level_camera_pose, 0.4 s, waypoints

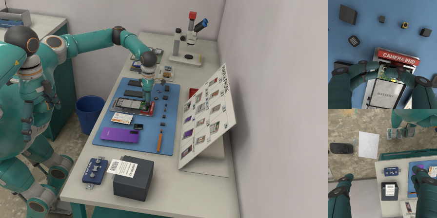R -303 507 578, 0 100 0, 15 0 99, 126, tips 0 -75 146, 12 74 147, -12 74 147. L -15 755 1032, 1 100 -1, 10 -1 -100, 11, tips 0 13 126, 12 -14 131, -12 -17 132. Base. Camera 782, 5 60 79, 100 -9 0
R424627394500600500515500599126t500500500i500500500m500500500 L496689508501600499510499400011t500500500i500500500m500500500 B500500500

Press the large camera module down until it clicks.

R425627395500600500515500599126 L496686509499600501510501401020t500512514i500499501m500508497
